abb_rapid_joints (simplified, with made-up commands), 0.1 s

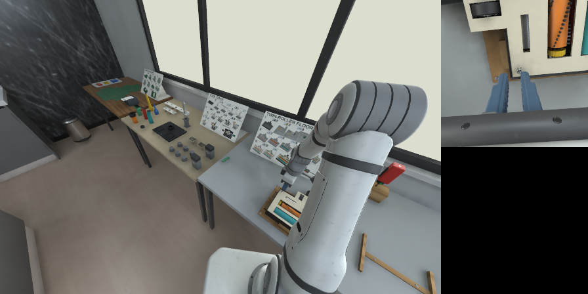R joints 16 25 124 0 31 109, 470 -115 93, 1 0 -100, -82 57 -1, 15. Torso joints 496. Base. Camera 6 161 735, 75 9 -66, 12 -99 0
MoveAbsJ [15.8,24.8,124.1,0.3,30.7,109.0], v10, fine, tool0;
g_MoveTo 15.2;
Set_torso [496.1];
Set_base [0.0,0.0,0.0];

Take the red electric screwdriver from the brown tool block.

MoveAbsJ [15.9,24.9,124.1,0.4,30.6,108.8], v150, fine, tool0;
Set_base [13.7,0.4,-3.3];
